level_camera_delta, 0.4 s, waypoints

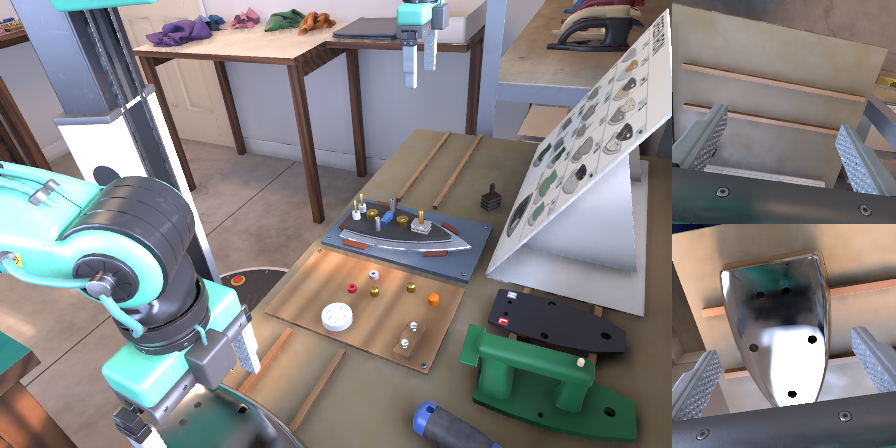R -164 383 244, 0 100 0, 48 1 88, 109. L 128 267 827, -1 100 0, 48 0 88, 91. Base. Camera 1254, -6 58 81, 99 11 0

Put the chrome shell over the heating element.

R499550497500502500500 L500500500 B500500500
